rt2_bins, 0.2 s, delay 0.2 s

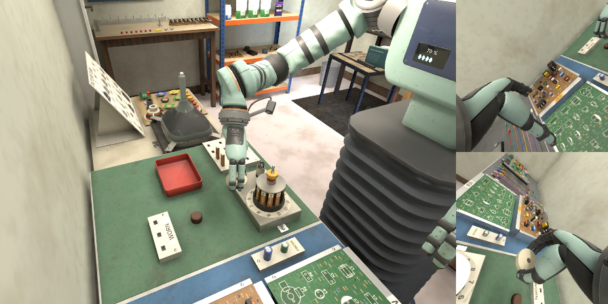R 501 -86 170, -2 0 -100, 51 86 -1, 40, tips 13 13 104, 20 65 105, 5 66 105. L 398 244 316, 0 0 -100, -100 0 0, 81, tips 13 10 103, 18 -89 104, 3 -90 105. Base. Camera 715 301 562, -36 -72 -59, -90 43 2

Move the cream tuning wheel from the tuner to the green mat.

0 147 132 97 128 128 128 176 128 128 128 128 128 128 128 128 128 128 128 128 128 128 128 0 128 128 128 128 128 128 128 128 128 128 128 128
